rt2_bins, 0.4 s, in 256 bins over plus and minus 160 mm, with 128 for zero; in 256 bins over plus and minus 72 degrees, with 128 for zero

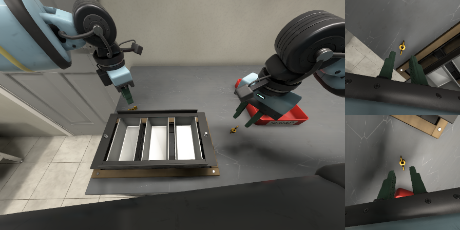R 388 -242 77, -1 0 -100, 86 51 0, 30. L 517 118 79, 1 0 -100, -87 -50 -1, 30. Base. Head -6 53. Camera 212 -8 363, 60 -6 -80, -11 -99 0

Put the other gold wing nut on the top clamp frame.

0 128 128 106 128 128 128 186 128 128 106 128 128 128 186 128 128 128 128 128
